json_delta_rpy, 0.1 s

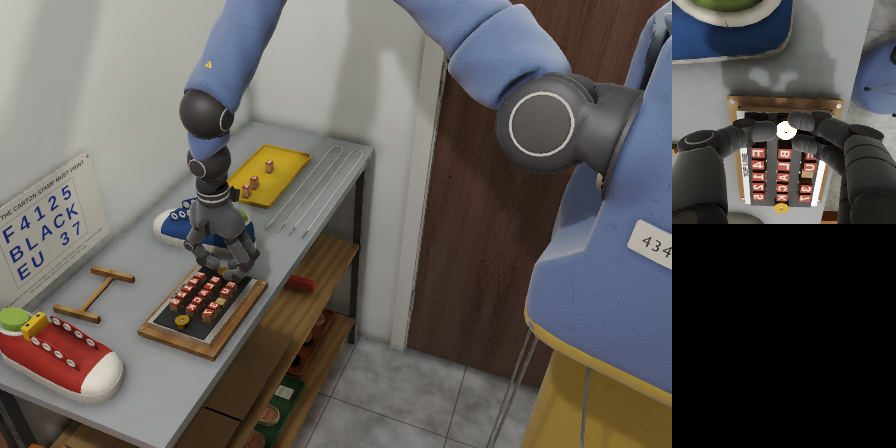R 266 -756 862, 0 0 -100, -25 97 0, 15, tips 0 -20 158, 15 13 160, -15 22 161. Base. Camera 856 -39 1670, -64 -47 -60, -61 80 2

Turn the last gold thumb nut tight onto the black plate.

{"arm": {"grip": 0.16, "thumb": {"thumb_x": 0.0, "thumb_y": -1.0, "thumb_z": 0.0}, "index": {"index_x": 0.0, "index_y": 4.1, "index_z": 0.2}}}
